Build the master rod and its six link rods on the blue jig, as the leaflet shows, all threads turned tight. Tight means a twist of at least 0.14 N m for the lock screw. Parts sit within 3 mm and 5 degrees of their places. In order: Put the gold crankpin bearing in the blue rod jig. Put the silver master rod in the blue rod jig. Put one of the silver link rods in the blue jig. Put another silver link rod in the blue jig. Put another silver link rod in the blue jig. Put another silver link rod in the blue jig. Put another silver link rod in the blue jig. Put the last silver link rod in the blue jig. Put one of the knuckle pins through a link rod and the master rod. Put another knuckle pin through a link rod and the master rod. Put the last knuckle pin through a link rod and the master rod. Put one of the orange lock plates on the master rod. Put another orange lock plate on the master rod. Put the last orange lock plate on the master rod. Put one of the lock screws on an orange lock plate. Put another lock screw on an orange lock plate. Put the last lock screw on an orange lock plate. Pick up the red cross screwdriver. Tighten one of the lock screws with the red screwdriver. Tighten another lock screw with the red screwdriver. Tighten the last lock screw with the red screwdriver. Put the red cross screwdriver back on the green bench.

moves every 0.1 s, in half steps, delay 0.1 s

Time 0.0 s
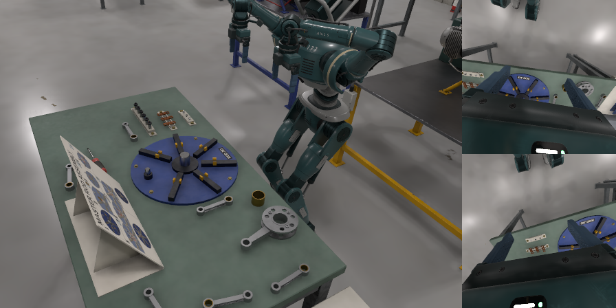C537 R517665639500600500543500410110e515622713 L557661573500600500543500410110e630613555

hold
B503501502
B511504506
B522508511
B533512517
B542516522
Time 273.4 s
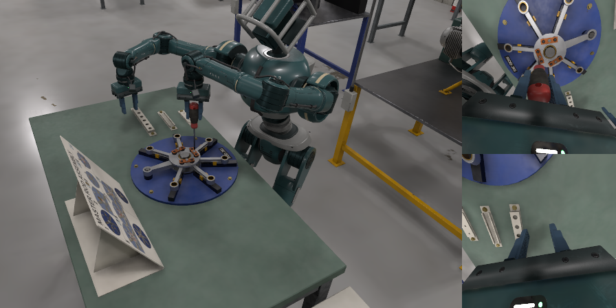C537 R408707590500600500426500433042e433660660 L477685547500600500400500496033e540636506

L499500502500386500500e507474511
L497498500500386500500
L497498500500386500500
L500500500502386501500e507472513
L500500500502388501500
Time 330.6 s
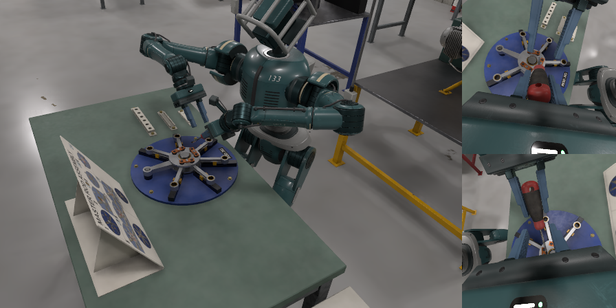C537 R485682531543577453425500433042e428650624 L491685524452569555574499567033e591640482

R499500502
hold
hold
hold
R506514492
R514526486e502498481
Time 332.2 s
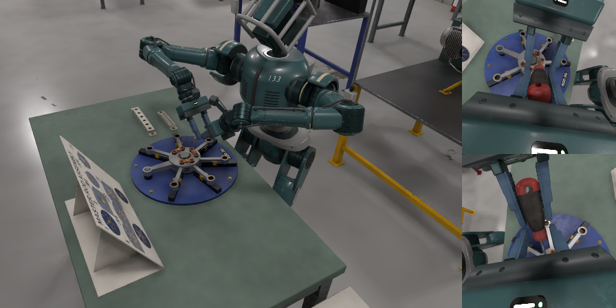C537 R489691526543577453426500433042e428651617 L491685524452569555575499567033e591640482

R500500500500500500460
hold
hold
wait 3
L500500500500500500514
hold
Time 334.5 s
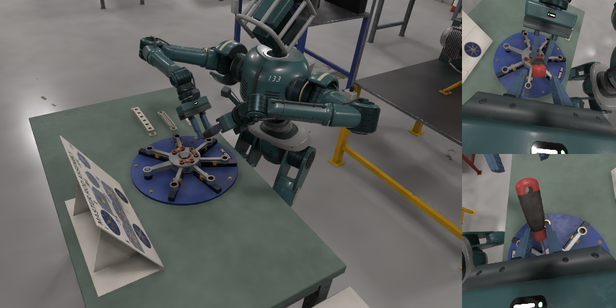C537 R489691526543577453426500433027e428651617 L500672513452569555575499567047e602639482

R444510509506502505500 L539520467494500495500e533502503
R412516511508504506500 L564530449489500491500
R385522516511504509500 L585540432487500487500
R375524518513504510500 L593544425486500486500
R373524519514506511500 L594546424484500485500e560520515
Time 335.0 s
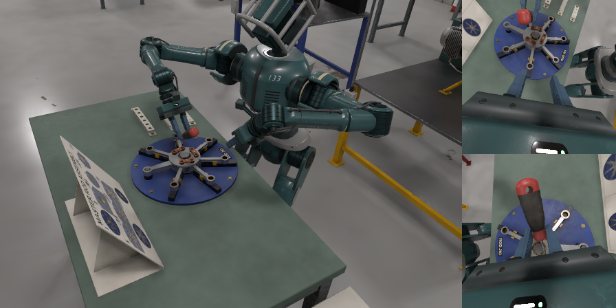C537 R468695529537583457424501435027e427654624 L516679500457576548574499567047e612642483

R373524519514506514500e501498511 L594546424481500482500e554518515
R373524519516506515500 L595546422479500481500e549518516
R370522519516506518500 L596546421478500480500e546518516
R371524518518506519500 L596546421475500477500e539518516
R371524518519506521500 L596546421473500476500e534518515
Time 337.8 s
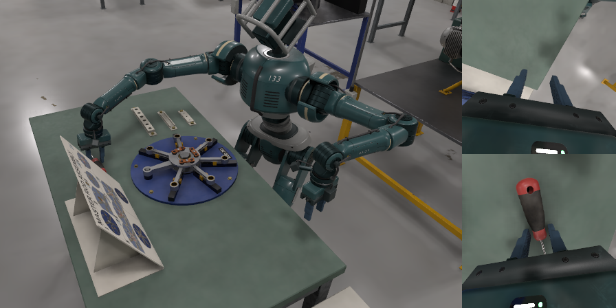C537 R382737541492600495417490445036e430668603 L574707453500600500573500568047e638655493

R503446502
R504436501
R503428502
R502426501
R500438500
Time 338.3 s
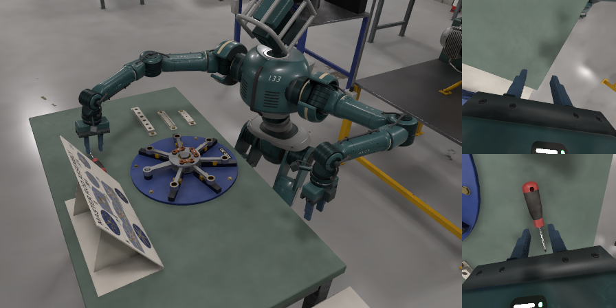C537 R383722541491599495417490445036e429660607 L574707453500600500573500568047e638655493

R501454498
R501472498
R500484500
hold
hold
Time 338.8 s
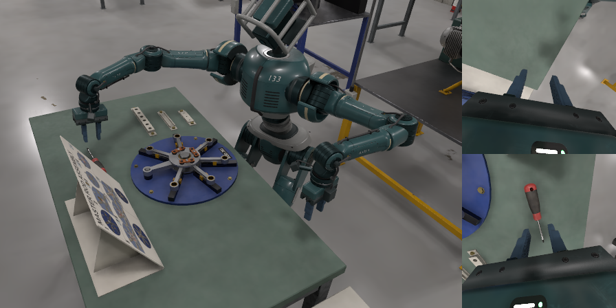C537 R383711541491599495417490445036e430656607 L574707453500600500573500568047e638655493

R500500500
hold
hold
hold
hold
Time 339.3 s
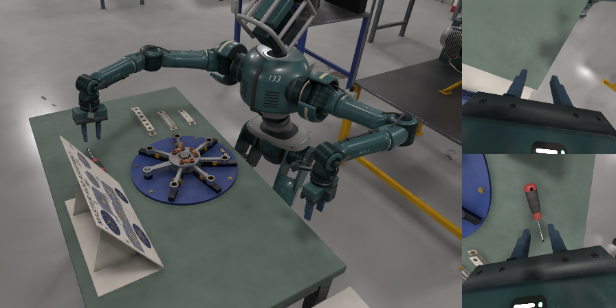C537 R383710541491599495417490445036e430655606 L574707453500600500573500568047e638655493

hold
hold
hold
hold
hold
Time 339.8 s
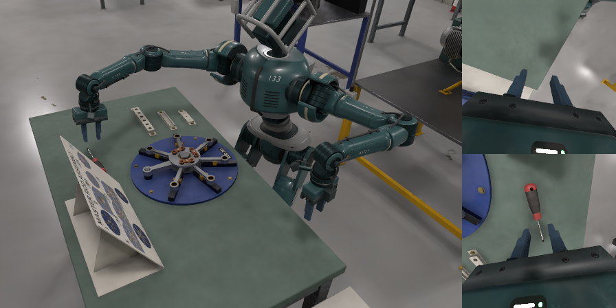C537 R383710541491599495417490445036e430655606 L574707453500600500573500568047e638655493

done
